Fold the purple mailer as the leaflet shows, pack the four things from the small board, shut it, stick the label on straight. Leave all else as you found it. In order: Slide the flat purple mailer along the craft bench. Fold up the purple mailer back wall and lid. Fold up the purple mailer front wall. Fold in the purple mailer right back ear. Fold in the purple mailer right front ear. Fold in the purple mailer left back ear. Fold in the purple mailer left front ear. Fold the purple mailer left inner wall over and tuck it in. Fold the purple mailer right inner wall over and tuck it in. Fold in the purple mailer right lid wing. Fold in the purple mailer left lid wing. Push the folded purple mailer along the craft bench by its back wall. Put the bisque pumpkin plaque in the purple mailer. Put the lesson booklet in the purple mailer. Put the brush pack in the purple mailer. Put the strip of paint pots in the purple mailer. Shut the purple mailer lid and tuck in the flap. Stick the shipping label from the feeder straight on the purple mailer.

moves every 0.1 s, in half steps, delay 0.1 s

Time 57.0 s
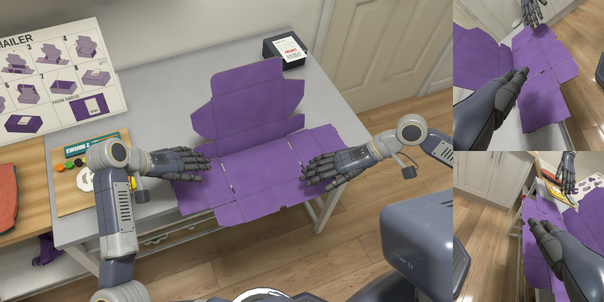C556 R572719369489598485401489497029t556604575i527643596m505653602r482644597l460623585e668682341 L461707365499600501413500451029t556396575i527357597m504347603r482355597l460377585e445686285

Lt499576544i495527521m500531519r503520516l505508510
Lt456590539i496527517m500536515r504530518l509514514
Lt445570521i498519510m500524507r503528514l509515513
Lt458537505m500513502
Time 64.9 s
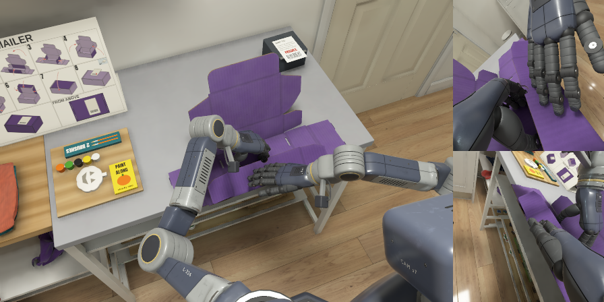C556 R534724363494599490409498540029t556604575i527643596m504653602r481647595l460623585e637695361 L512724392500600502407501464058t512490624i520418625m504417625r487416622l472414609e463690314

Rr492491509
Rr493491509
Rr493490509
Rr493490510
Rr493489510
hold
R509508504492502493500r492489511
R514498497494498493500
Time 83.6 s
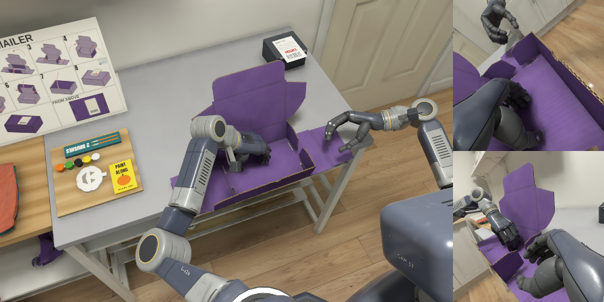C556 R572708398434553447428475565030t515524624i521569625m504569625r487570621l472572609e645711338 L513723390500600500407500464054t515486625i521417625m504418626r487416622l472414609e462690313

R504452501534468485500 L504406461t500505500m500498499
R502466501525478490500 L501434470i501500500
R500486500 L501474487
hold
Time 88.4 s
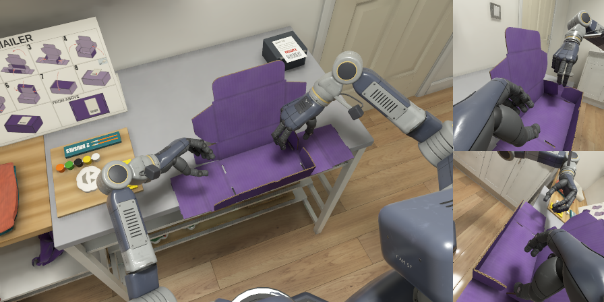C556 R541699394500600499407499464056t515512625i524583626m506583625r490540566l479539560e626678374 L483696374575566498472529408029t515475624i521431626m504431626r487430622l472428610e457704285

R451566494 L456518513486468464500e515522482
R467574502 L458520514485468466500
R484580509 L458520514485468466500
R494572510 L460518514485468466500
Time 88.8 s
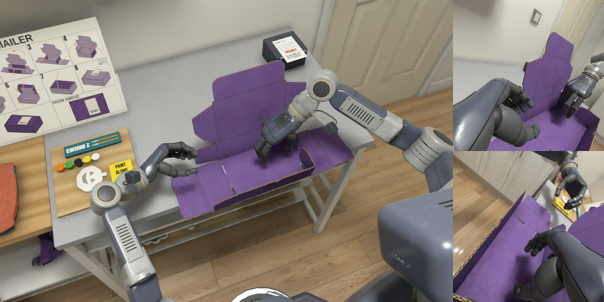C556 R530715394501600500407500464058t515511624i524584626m506584626r490540566l479539560e619683373 L472700378590542514506520402029t515475624i521431626m504431626r487430622l472428610e460708281

R498550506e497516492 L462518515485470466500
R499530502 L464522520486472469500
R501524503 L470528533489474474500
R503526503 L480536552492482482500
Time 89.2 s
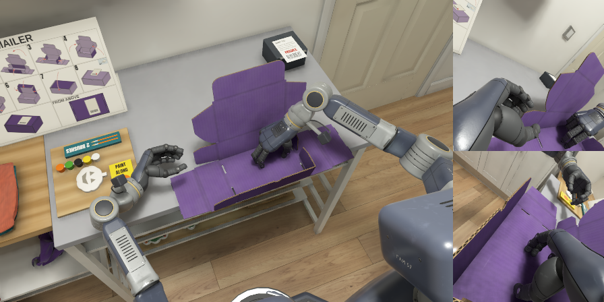C556 R529724395500600500407499464058t515510624i524583626m506583625r490540566l479539560e618687371 L463704383593522531531505405029t515475624i521431626m504431626r487430622l472428610e464712278

L490546575
L508548589498498499500
L536538583
L553524551e514502525
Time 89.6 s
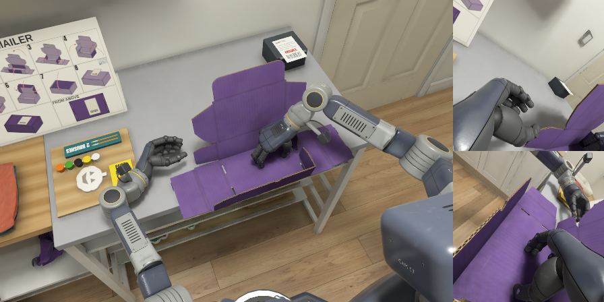C556 R529724395499600500407499464058t516510624i524583625m507583625r490540566l479539560e617687371 L462712397592517535536500407029t515475624i521431626m504431626r487430622l472428610e465710289

R506526502501500498500 L555508502e519522479
L551500468e524536454
Rt498501500 L546498458e528536451
L547500467t500501500
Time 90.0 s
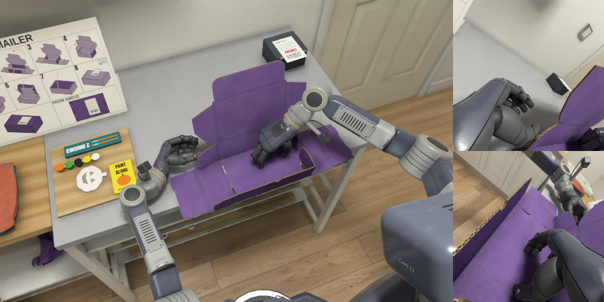C556 R529724396499600500407500463058t516510624i524583625m507583625r490540566l479539560e617687371 L474715398592518536536500407029t515475624i521431626m504431626r487430622l472428610e469713287

Rm499502501 L555500481
L557500497
Rt498502501i499501500 L554500510
L554500517t501502501
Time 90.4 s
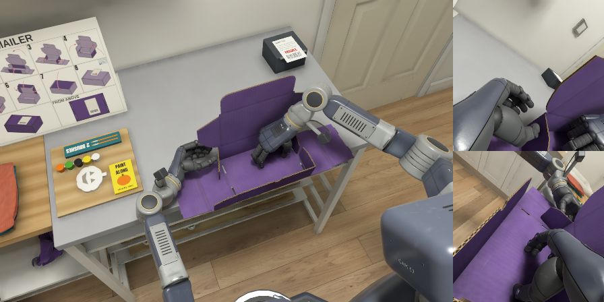C556 R529724395499600500407499463058t516509624i524583625m506583625r490540566l479539560e617687371 L485715395592518536536500407029t514475624i521431626m504431626r487430622l472428610e475719281

Rt497502501 L559500514t501503501
L560500511
Rt497502500m500503501 L555502507e515508495
L543502504e508506495
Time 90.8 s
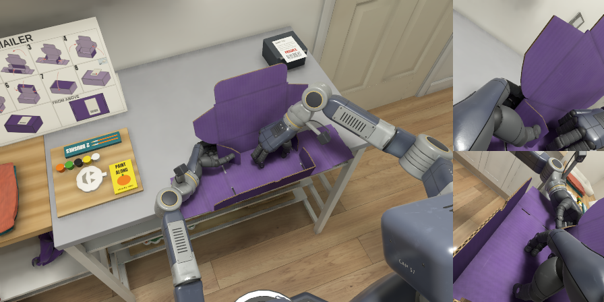C556 R529724395500600500407500463058t516510625i524583625m506583625r490540566l479539560e617687371 L497715397592518536536500407032t515477625i521430626m504431626r487430622l472428610e479721281

L521500502t501499500
Lt501499499i500502499
Lt501498499
L502500501t500498499
Rt496502499
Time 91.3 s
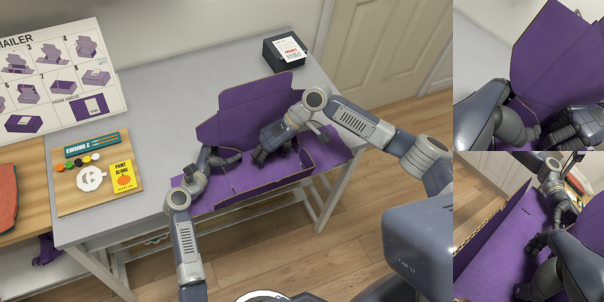C556 R529724396500600500407500464058t516510625i524584625m506583625r490540566l479539560e617687371 L501715398592518536536500407032t515477624i521430625m504430626r487430622l472428610e480722280

Lt500498500m500501499
Rm499503502 L501500503t500497500m500502499r500506500l500506500
Rt496502500 L500500504t501493499i500503499m500503499
Lt501491498i500505499
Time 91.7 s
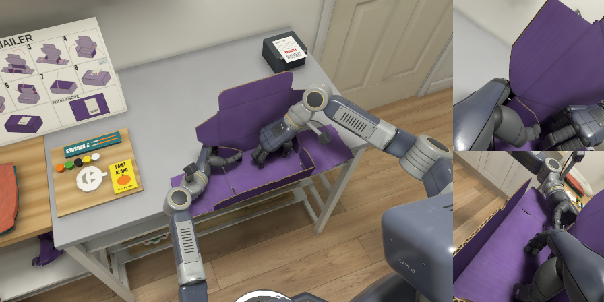C556 R529724396499600500407499464058t516510624i524584625m506583625r490540566l479539560e617687371 L501715398592518536536500407029t515476624i521431625m504431625r487432622l472431610e480722281

Ri499500501 Lt501494499i500503500r500502499
Lt500498500m500502500r500502499l500502500
Rm500503502 Lt499501500
Li500502500l500502500
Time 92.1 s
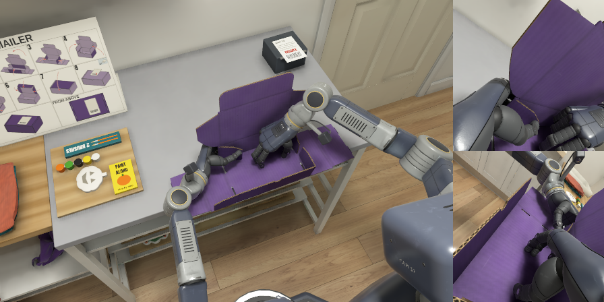C556 R529724395499600500407499464058t515510624i523583626m506583625r490540566l479539560e617687371 L501715398592518536536500407022t516470623i521433625m504433625r487434622l472434610e480721281

L499500502t500495499i500505499m500502500
Rt495502501 L499500504t501490497i500506498m500503499r501503499
L498500506t501490498
Ri500500499 L498500506i500505499m500504499l500502499
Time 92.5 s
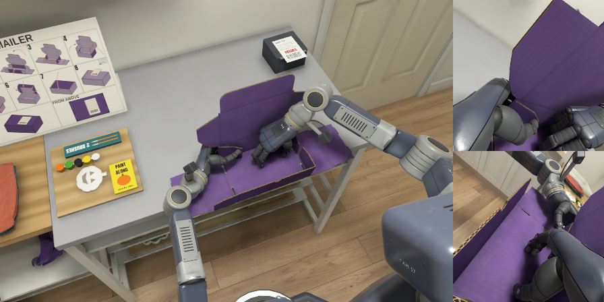C556 R529724396499600500407499464058t515510624i523583626m506583626r490540566l479539560e617688371 L501715399592518536536500407017t515468623i521436624m504435625r487435621l472435610e479721281

Rt495502500m500503501 L496500505t500497500i500505499r499500500
Rt498502499m500499500r500500499l500500499 L495500507i500505499
Rt499507499i500498500m500497499r500500498l500500498 L495500507t499497499i500505499m500503500
Rt500510499i500496500m500495499r500500497l501500497 L498500506t500496499
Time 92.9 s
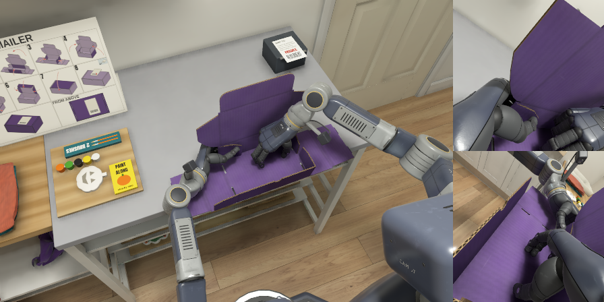C556 R529724396500600501407500464058t516510624i523583625m507583625r490540566l479539559e617687371 L501715400592518536536500407009t516463622i521440624m504439624r487436621l472437609e479721282

Rt499508500i500497500m500497500r500500497 L499500504t500495499r501500500
Rt499506500i500497500r500500497l501500497 Li500504499m500502500
Rt499504500m500502500r500500497 Lt500495499
Rt499503500i500498500r500501498l500501498 Lt500494499i500506499m500503500
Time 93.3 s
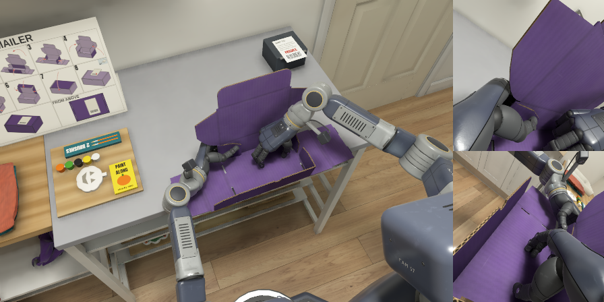C556 R529724396500600500407500464056t516511624i524584625m507580624r491540562l479539556e617687371 L500715401592518536536500407007t516463622i521440624m504441624r488436621l472437609e478721283

Rm500503501l500501500 L500502500
Rt499502500r499501501 Lt500493498m501503499
Rl500500502 Lt500494498
Ri499499501r500500502 L503502497t500498499i500502499m500501499
Rt498502501l500499502 L503500493t500501500i500499500m499499500r500499500l500499500
Rr500500502 L496500488t500502500i500498500m499498500r500498500l500498500
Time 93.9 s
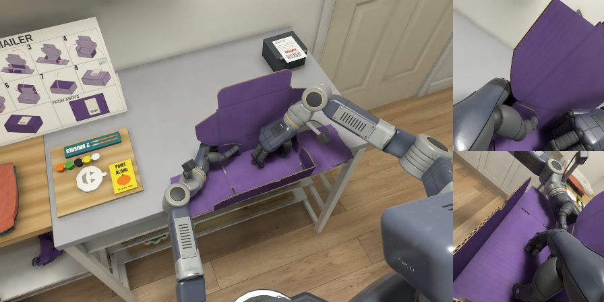C556 R529724396500600500407500464057t517510624i524584625m507580624r490541562l479540556e617687371 L500715400592518536536500407007t516463623i521441625m504441625r488436621l472437609e479721283

Rt498501500 L486500486t500503500i500497500m500497500r500496500l500496500
L471500487t500504500i500496500m500497500r500495500l500495500
Rl500500501 L460500487t499509500i500493500m500493499r500494500l500494500
L454502486t499510501i499493501m500492500r500498501l500495500
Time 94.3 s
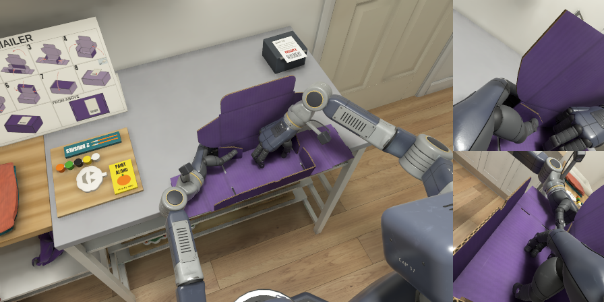C556 R529724396500600500407500464057t516510624i524584625m506581625r490541564l479539558e617687371 L498715398592518536536500407015t516467623i522437625m504436625r488432621l472433609e479721281

L453502488t499510501i499495500m501495500
L456500487t500504501m501499500
L460500487t500500501i500501500m500501500
L461500485t500498500e485492494
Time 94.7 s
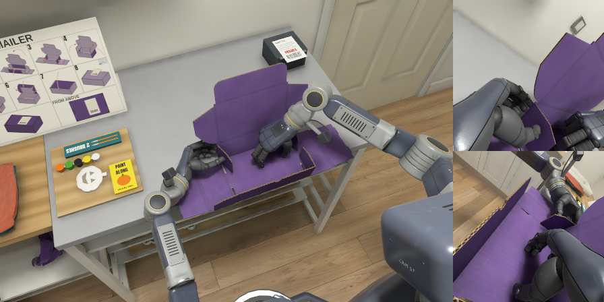C556 R529724396499600500407499464057t516510624i524583625m506581625r490541564l478539559e617687371 L489715395592518536536500407032t515477624i521430625m504430625r488430622l472429609e477720280

L458500481e484492492
L453496462e490498481
L447494437e500504468
L457492419e513512456
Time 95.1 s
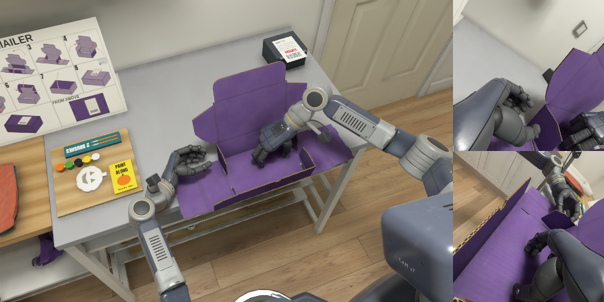C556 R529724396499600500407499464057t516510624i524583625m506581625r490541564l478539559e617687371 L478715389592518536536500407030t515476624i521431625m504430625r488430622l472429609e474719278

L473494410e527518453
L500498408e549524452
L521500407e569528456
L532502407e582528465
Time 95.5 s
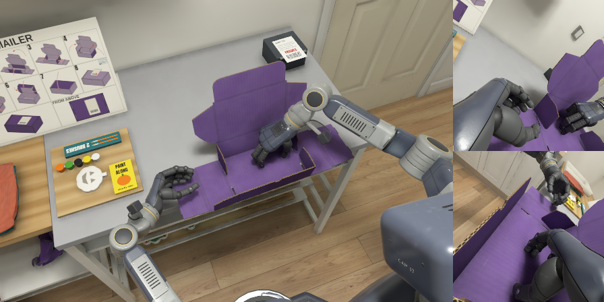C556 R529724396499600500407499464057t516510624i524583625m506581625r490541564l478539559e617687371 L471713372591518536537500407030t515476624i521431625m504430625r488430622l472429609e481723267

L536502407
L541504411
L548506416
L563508443
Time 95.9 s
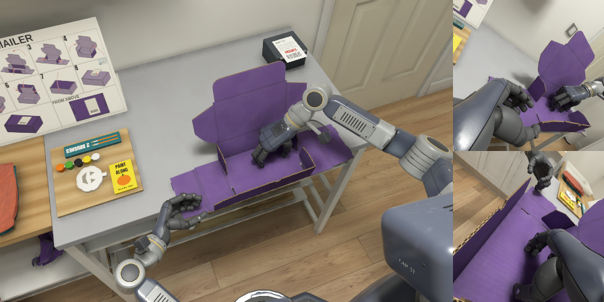C556 R529724396499600500407499464057t516510624i524583625m506581625r490541564l478539559e617687371 L478714352591517537537500407030t515476624i521431625m504431625r488430622l472429609e501729263

L575508478
L555504517
L523502550
L505502569
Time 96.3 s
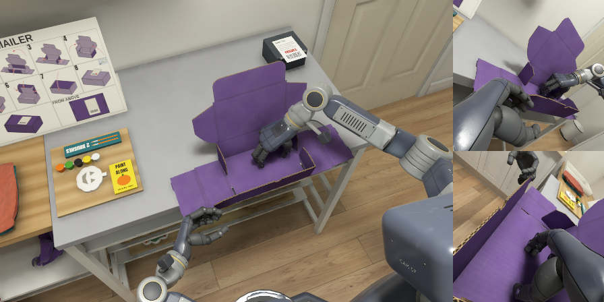C556 R529724396499600500407499464057t516510624i524584625m506581625r490541564l478539559e617687371 L492715344591517536537500407030t515476624i521431625m504431625r488430622l472429609e520729267

L502500572
L514500563
L529500552
L542500536
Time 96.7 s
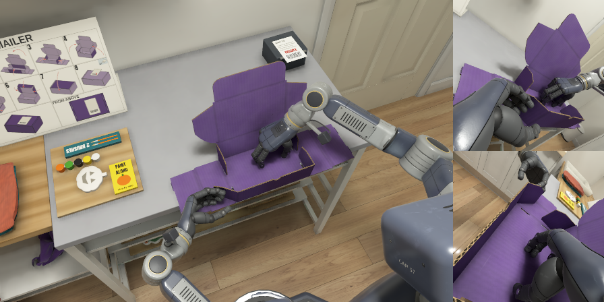C556 R529724396499600500407499464057t516510624i524583625m506581625r490541564l478539559e617687371 L494715358592518535536500407029t515476624i521431625m504431625r488430622l472429609e509729264

L549500523
L551500524i500498500
L550500530
L547502533
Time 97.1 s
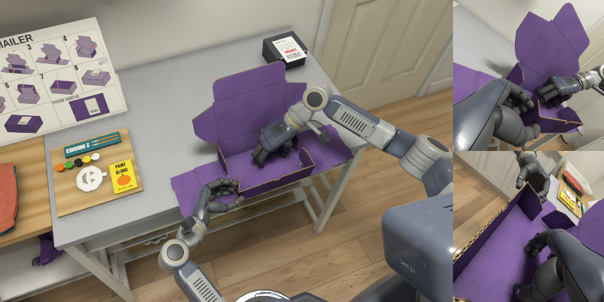C556 R529724396499600500407499464057t516510624i524583625m506581625r490541564l478539559e617687371 L503715364592518536536500407030t515476624i521431625m504431625r488430622l472429609e512729264

L541502531
L526500521
Lt501498500
Li500501500
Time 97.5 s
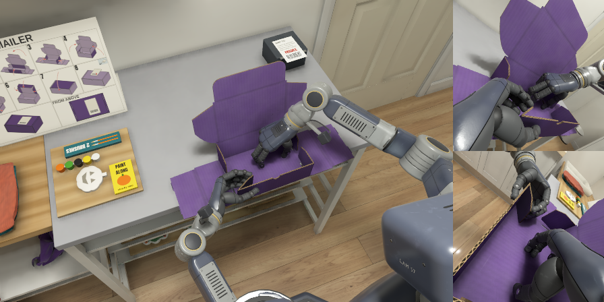C556 R529724396499600500407499464057t516510624i524583625m506581625r490541564l478539559e617687371 L512715370592518535536500407032t515477625i521430625m504431625r488430622l472429609e512729264

Lt501497499
Li501500500m500503500r499504500l500504501
L501500498t500499500m500505500r499505500l500505501
L501500496r500505500l500505500
L501500496t500497500i499501500m501500500
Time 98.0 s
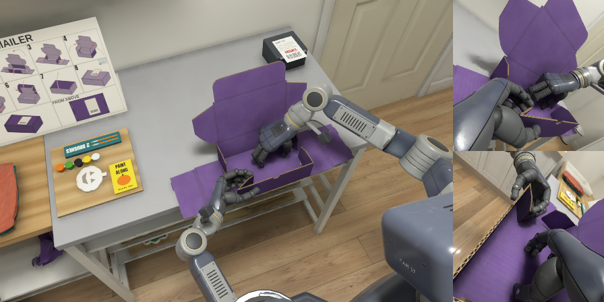C556 R529724396499600500407499464057t516510624i524583625m506581625r490541564l478539559e617687371 L512715370592518536536500407031t515477624i521430625m504432625r487432622l472430609e513729264

L501502496t501491498i499504499m500499499
L502502494t502486497i499507499m500501499
L502500494t502487497m500503499
L501500496t501489497i500506499m500504499r500502500l500501500
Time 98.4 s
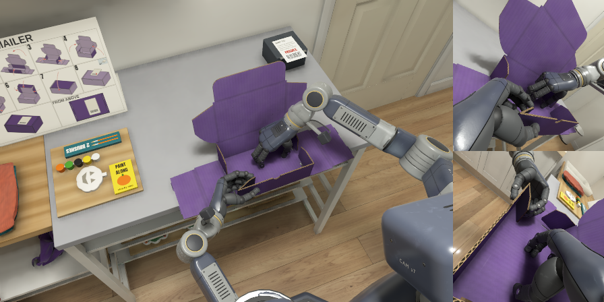C556 R529724396499600500407499464057t516510624i524583625m506581625r490541564l478539559e617687371 L513715369592518536536500407024t515472624i521433625m504433625r488436622l472434609e515729264

L500500496i500506499m500504500r500503500l500502500
Lt501493499i500506499l500503500
Lm500503500r500502500
Lt500494499i500504499r500502500l500503500
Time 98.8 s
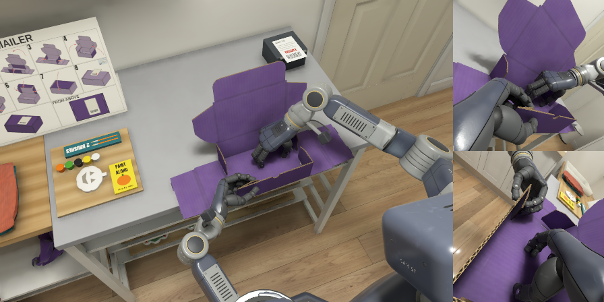C556 R529724396499600500407499464057t516510624i524583625m506581625r490541564l478539559e617687371 L513715368592518536536500407012t516465622i521439624m504438624r488438622l472436609e517729264

Lt500493498i500504499m500503499r500503500l500503500
Lt500492498r500503500l500503500
Lm500502500
Lt501494498
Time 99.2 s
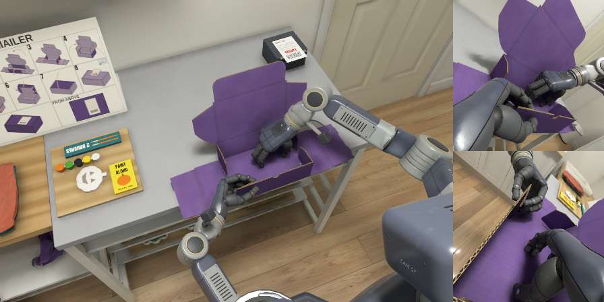C556 R529724396499600500407499464057t516510624i524583625m506581625r490541564l478539559e617687371 L513715368592518536536500407008t515464623i521442624m504441624r488441622l472440609e517729264

L497502507t500498499i500501500
L494502510t500501500i500499500m500498500r500498500l500498500
L486502508t500501500i500497500m500497500r500496500l500497500
L480502503t500501499i500496500m500495500r500495500l500495500
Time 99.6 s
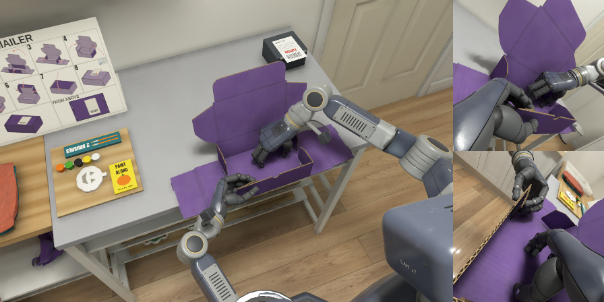C556 R529724396499600500407499464057t516510624i524583625m506581625r490541564l478539559e617687371 L512715369592518536536500407011t515468623i521441624m504441624r488442622l472440609e515729264

L468500494t500500499i500496500m500495500r500495500l500495500
L459500484t500501500i500494501m500494501r500491500l500491500
L454502480t500502500i500493501m500495501
L457502479t500503500i500493501m500496501
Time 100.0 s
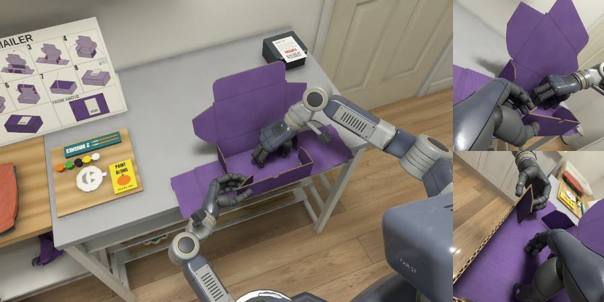C556 R529724396499600500407499464057t516510624i524583625m506581625r490541564l478539559e617687371 L506715367592518536536500407022t515473624i521435624m504435624r488435622l472433609e512729264

L460502482t500503500i500497500
L459500484e472498494
L459500484i500502500
L458502486
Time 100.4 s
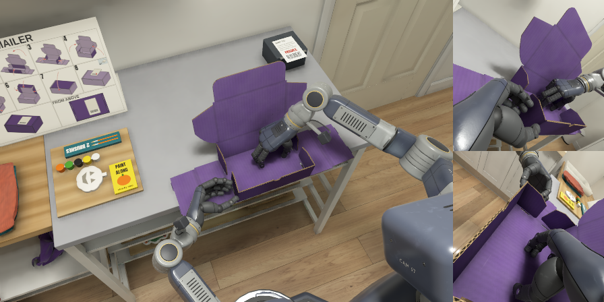C556 R529724396499600500407499464057t516510624i524583625m506581625r490541564l478539559e617687371 L497715363592517536536500407030t515476624i521429625m504431625r488430622l472429609e508729264

L456496491509498510500t500500501
L451490498518496524500
L449486497524494531500t500499500
L450484496524494531500
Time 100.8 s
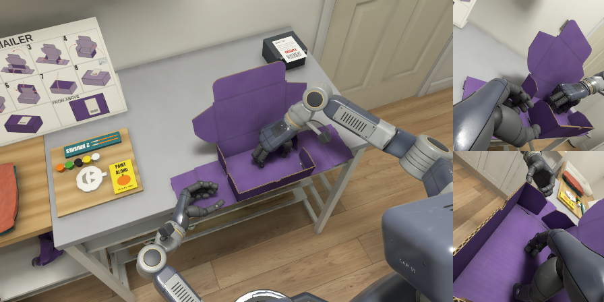C556 R529724396499600500407499464057t516510624i524583625m506581625r490541564l478539559e617687371 L487714361589523539537510408030t515476625i521431625m504431625r488430622l472429609e501728263

L455480489524494531500
L457476483524496531500
L457476479524496531500
L459478478523494530500
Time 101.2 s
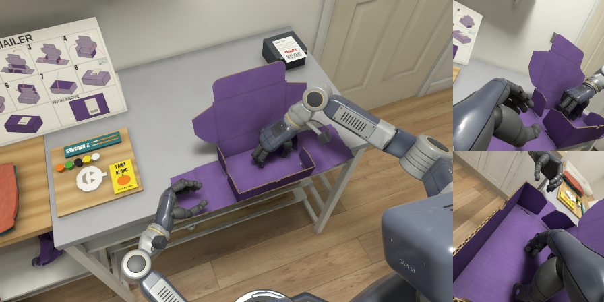C556 R529724396499600500407499464057t516510624i524583625m506581625r490541564l478539559e617687371 L476710359581535547535536413029t515475624i521431625m504431625r488430622l472429609e496728262

L475486486514496518500
hold
L500500500
L500500500500500500500
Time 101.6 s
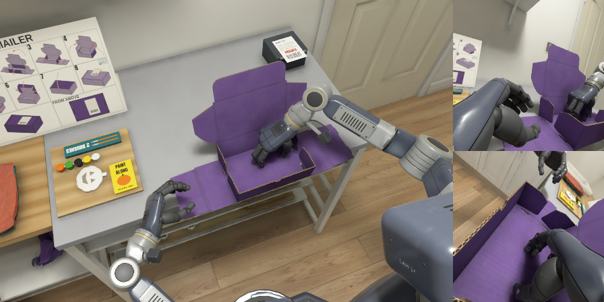C556 R529724396499600500407499464057t516510624i524583625m506581625r490541564l478539559e617687371 L470707356574541554531550419029t515475624i521431625m504431625r488430622l472429609e495727262

hold
Lt500503501i500495502m500498501r500501499
Lt500514502i501485503m500489502r500510495l501504499
Lt500526501i502472501m501476502r501524479l505521490
Lt500531498i503472498m502469500r502528459l507532472
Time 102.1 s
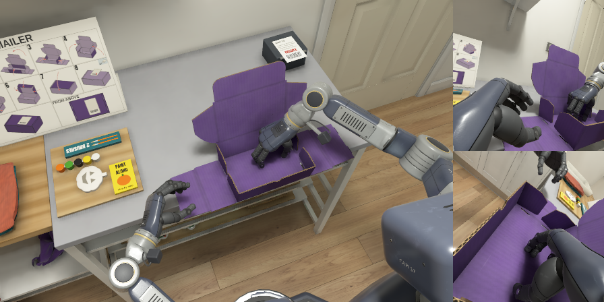C556 R529724396499600500407499464057t516510624i524583625m506581625r490541564l478539559e617687371 L470707356574541554531550419046t515484626i521420628m504424627r488437618l473432608e495727262

Lt500524497i502480496m502474498r502517454l505526456
Lr501506471l501510463
Ll500501482
Li500497499r500500498l500498495
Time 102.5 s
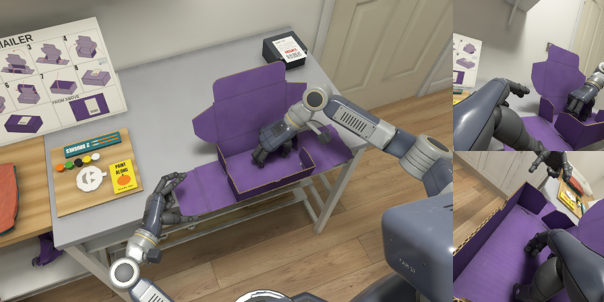C556 R529724396499600500407499464057t516510624i524583625m506581625r490541564l478539559e617687371 L470707356574541554531550419096t515512623i524397625m506395626r490460570l478462563e495727262

Lr500500498l501500498
Lr500500498
Lr500500498l500500499
Lr500500498
hold
L499504497503500503500t500489502i500506501m500506500r500499499
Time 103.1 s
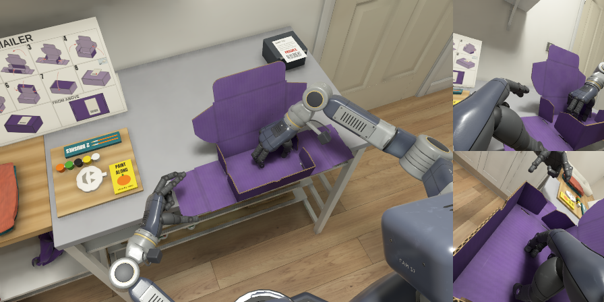C556 R529724396499600500407499464057t516510624i524583625m506581625r490541564l478539559e617687371 L470707356574541554531550419096t515512623i524395625m506394625r490461567l479461560e495727262

L492514488514498518500t500483502i500512501m500512500
L485524479524496531500t500485501i500511500m500512500
L482528474529496535500t500490500m500512500
L482526474529496535500t500492499i500507499m500512500
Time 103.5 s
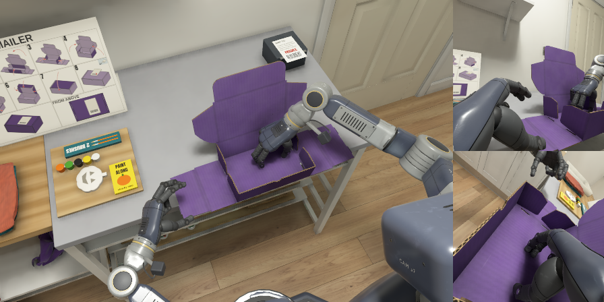C556 R529724396499600500407499464057t516510624i524583625m506581625r490541564l478539559e617687371 L468711353566544561524564427074t515496625i523408626m506406625r490460567l479461560e498728262

L482526476529496537500i500504500m500505500
L480524475529496537500t500497500i500505500m500505500
L479524477529496537500i501500500m500501500
L480526479529496537500t500493500i500503500m500504500r500500499l500500499e498500493
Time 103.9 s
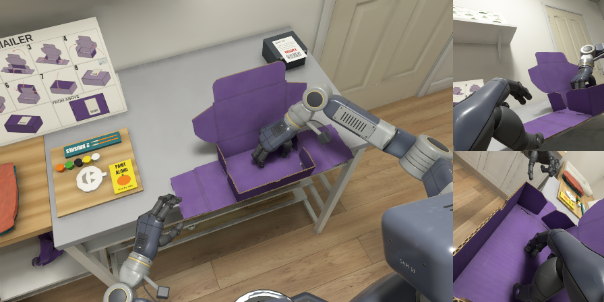C556 R529724396499600500407499464057t516510624i524583625m506581625r490541564l478539559e617687371 L463716347551545573506583444061t515490624i523413625m506415625r490460567l479461560e501728263

L483528483529496535500t500499500i500503500m500501500
L487536484524496531500t500494500i500504500m500504500r500500499
L492560488515498521500t500503500i500502500m501500500l501500500
L498580495507498509500t500503500
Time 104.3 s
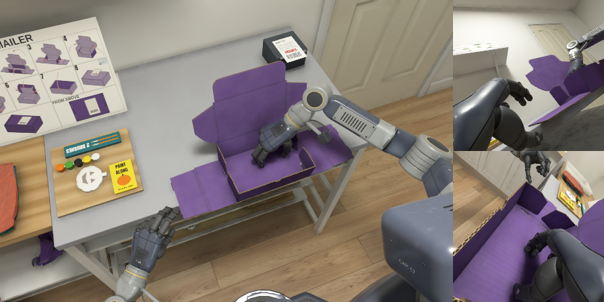C556 R529724396499600500407499464057t516510624i524583625m506581625r490541564l478539559e617687371 L459723344538541583486591461053t515486624i524417625m506418625r490460566l478461559e501728262

L513586510m500499500r500500501
L533576526
L559548542
L566510545497500503500
